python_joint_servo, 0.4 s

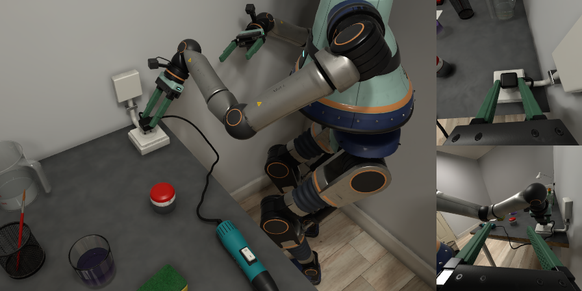R joints -4 29 -17 133 -94 48 -28, 337 -9 213, 29 96 -7, 90 -29 -34, 80. L joints 50 12 -55 83 4 -106 -93, 564 167 82, 46 46 -76, 71 -70 1, 39. Torso joints 301. Camera 220 931 721, 13 -72 -68, -98 -18 0
right.servo_j([-0.067, 0.504, -0.289, 2.323, -1.642, 0.841, -0.494])
right.gripper.move(0.080)
left.servo_j([0.865, 0.206, -0.962, 1.452, 0.072, -1.851, -1.623])
left.gripper.move(0.039)
torso.move(0.301)

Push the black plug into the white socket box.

right.servo_j([-0.067, 0.505, -0.288, 2.323, -1.640, 0.841, -0.496])
left.servo_j([0.853, 0.203, -0.968, 1.439, 0.064, -1.831, -1.611])
left.gripper.move(0.029)
